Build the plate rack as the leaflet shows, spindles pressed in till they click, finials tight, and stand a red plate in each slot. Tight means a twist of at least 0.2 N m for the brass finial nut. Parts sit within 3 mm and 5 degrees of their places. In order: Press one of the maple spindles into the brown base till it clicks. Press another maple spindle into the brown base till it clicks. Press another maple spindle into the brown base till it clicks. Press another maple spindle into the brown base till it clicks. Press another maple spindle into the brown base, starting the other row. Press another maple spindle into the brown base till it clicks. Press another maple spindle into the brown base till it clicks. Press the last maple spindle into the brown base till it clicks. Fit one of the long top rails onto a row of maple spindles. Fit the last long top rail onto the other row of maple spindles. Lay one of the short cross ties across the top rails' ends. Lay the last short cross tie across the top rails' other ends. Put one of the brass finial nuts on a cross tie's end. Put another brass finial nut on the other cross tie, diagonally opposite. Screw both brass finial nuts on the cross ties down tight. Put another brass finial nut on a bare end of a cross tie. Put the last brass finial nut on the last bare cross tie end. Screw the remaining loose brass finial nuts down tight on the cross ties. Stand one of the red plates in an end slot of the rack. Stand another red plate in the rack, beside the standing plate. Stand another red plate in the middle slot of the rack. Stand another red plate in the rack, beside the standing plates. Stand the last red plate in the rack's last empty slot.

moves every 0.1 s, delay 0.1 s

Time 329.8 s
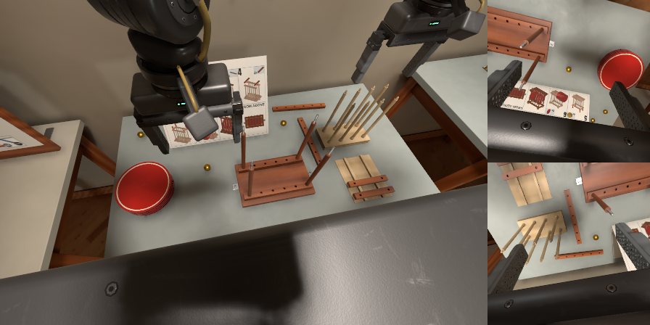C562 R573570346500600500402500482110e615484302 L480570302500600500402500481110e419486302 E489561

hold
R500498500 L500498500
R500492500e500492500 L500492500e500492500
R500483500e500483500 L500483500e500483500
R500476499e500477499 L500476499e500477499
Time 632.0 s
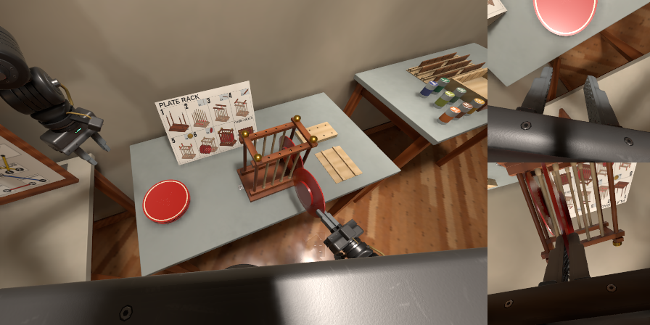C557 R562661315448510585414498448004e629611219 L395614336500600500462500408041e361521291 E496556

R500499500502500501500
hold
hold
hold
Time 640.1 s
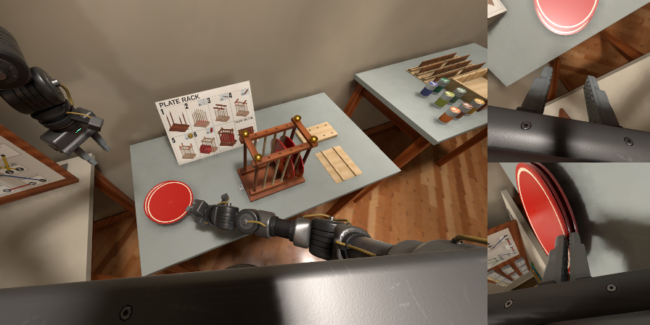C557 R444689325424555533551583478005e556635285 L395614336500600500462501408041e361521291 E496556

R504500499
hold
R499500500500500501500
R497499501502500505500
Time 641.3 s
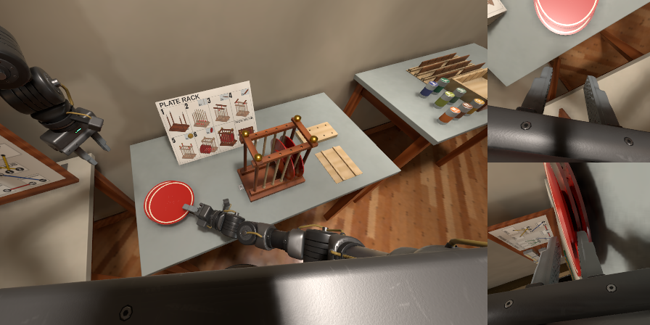C557 R440688326410523538521597491022e551637278 L396614336500600500462501408041e361521291 E496556

hold
hold
R500500500
hold
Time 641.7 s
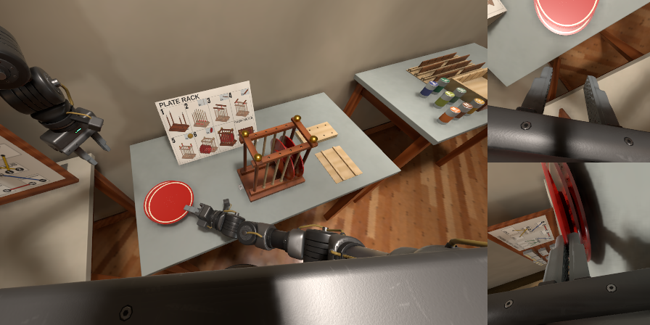C557 R440688326411523538521597490004e551637278 L395614336500600500462500408041e361521291 E496556

hold
R500498500501500501500
hold
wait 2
R505488498
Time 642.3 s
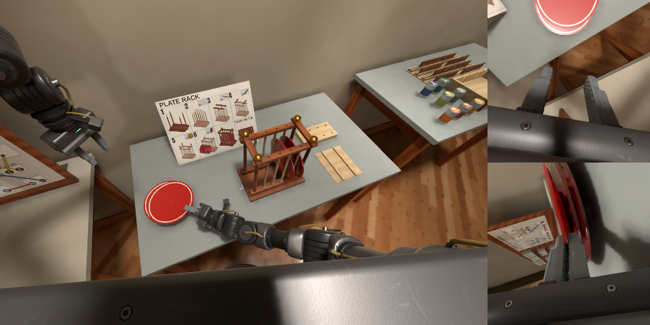C557 R440688326411524538522597491004e551637278 L395614336500600500462501408041e361521291 E496556

R511477495500501502500
R522466490496503506500
R531460484491506511500
R538465480486509517500
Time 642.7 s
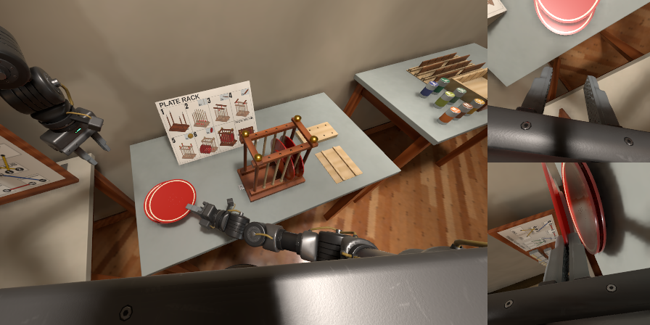C557 R446679324411522540518597486004e560638277 L396614336500600500462500408041e361521291 E496556

R540475478482512522500
R540483478479514523500
R540486478478515523500
R539487479479514523500
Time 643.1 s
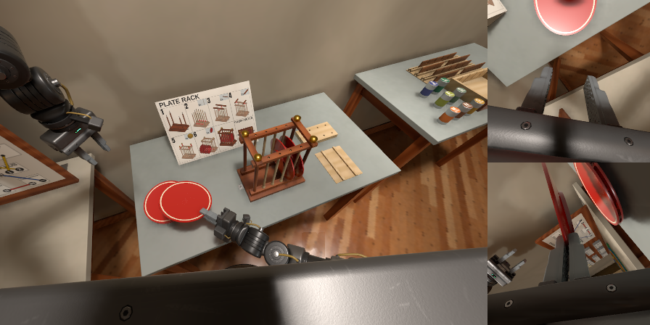C557 R462669315415510551486590459004e576641260 L395614336500600500462500408041e361521291 E496556

R540489479479514524500
R541489479478514524500
R541489479478514523500
R541488479479514523500
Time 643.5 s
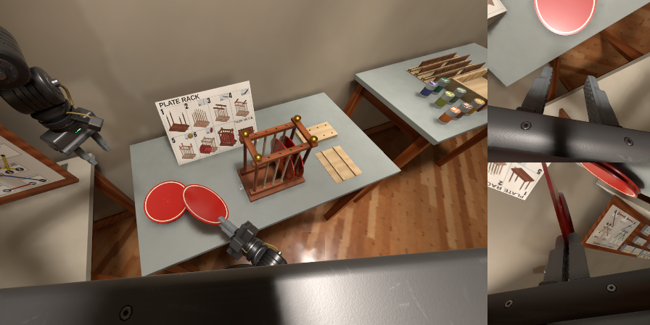C557 R479665306425504566451564441004e585640238 L395614336500600500462500408041e361521291 E496556

R542489479479515523500e514486453
R545490480479515523500
R550491482480514523500
R554494489483512520500
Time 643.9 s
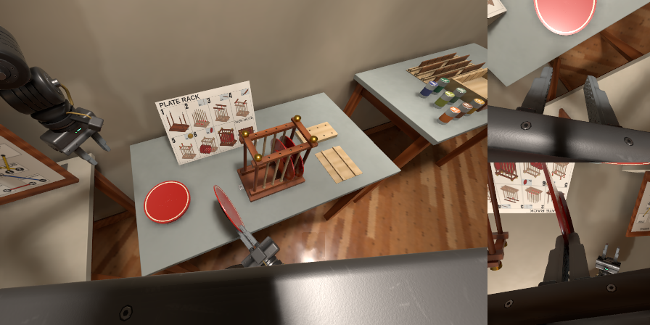C557 R497660298439505579424525440004e592635219 L395614336500600500462501408041e361521291 E496556

R558496497487510516500
R558499507492506510500
R557501514496503505500
R555502519
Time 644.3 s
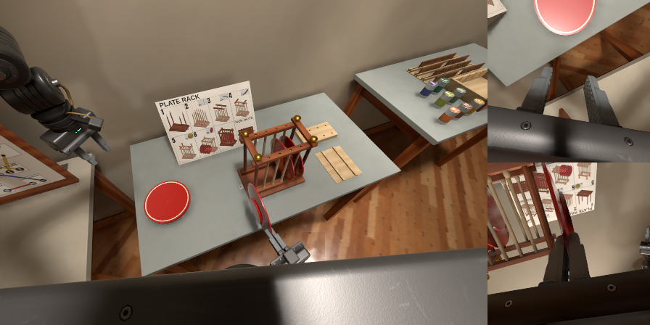C557 R520659299447509585415499447004e604626210 L395614336500600500462501408041e361521291 E496556

R555503521
R554503521e534483519
R551503520
R540501517
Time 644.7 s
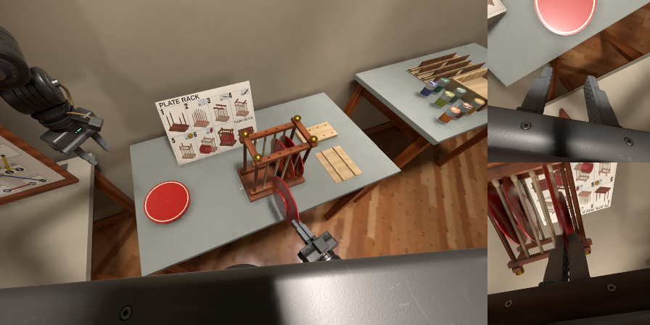C557 R543661307448510585415498448004e619618215 L395614336500600500462500408041e361521291 E496556

R528501511
R514500505
hold
hold
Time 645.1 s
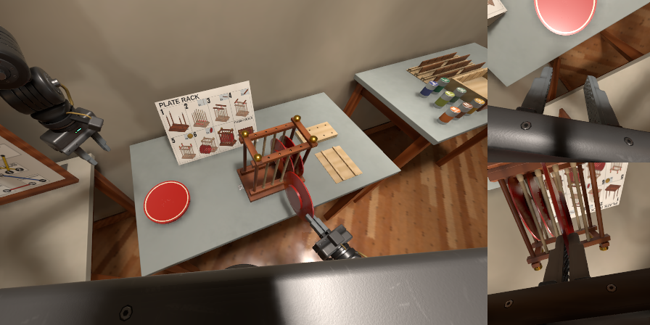C557 R553661311448510585415498448004e626614219 L395614336500600500462500408041e361521291 E496556

R499499500501500501500
R500499500502500501500
hold
hold
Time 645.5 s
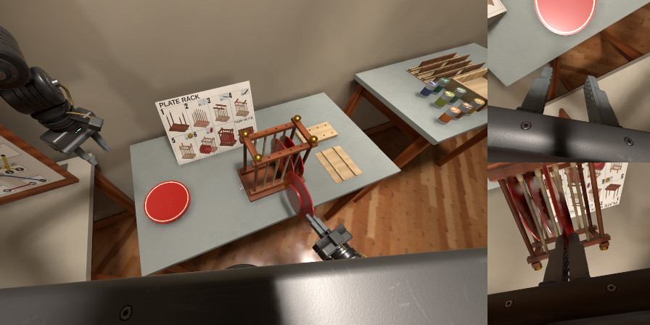C557 R553662311448509585415498448004e626614219 L395614336500600500462500408041e361521291 E496556

R499498500501500501500
R497500504501501501500
R494504513501502501500
R490506524501503501500
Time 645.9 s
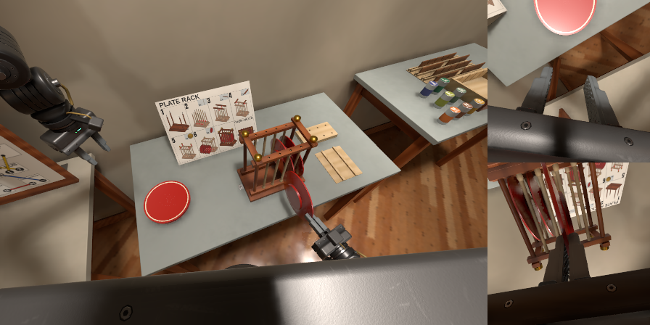C557 R552662312449509585414498449004e626614220 L395614336500600500462501408041e361521291 E496556

R487505533
R485503538501502501500
R485501539
R485499538501500501500
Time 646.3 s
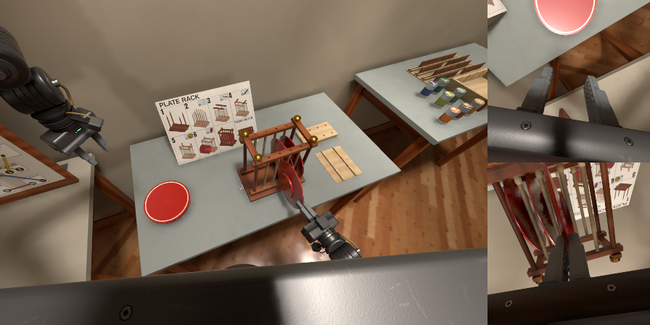C557 R547664326451508587413497451004e619622226 L395614336500600500462500408041e361521291 E496556

R486498537
R486501535
R486504535
R487506531
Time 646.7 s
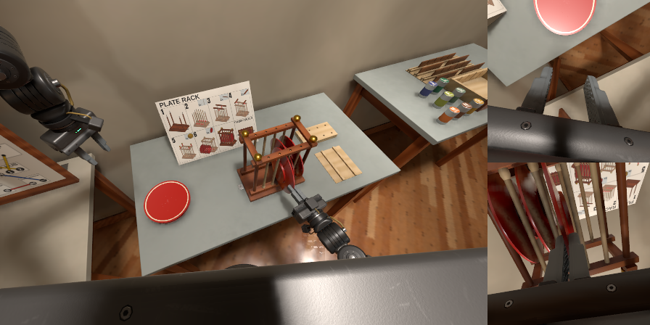C557 R541663341451506587413497451004e612629237 L395613337500600501462501408041e361521292 E496556

R490508523
R492511516
R494512512
R496511508
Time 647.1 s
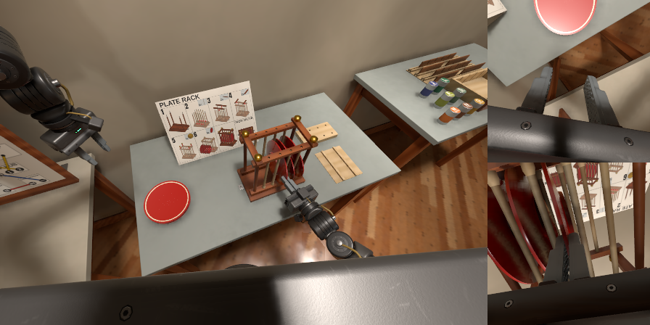C557 R537666350451505587413498451004e606633244 L395614336500600500462501408041e361521291 E496556

R498511503
R499511501
hold
hold
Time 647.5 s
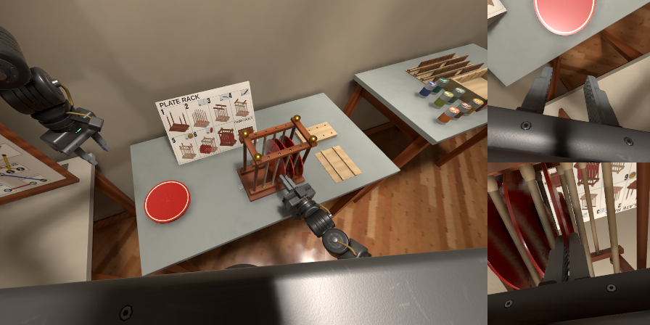C556 R536667353451504587413498451004e604634248 L395613337500600501462501408041e361521292 E496556

hold
hold
R500509501496500499510
hold
hold
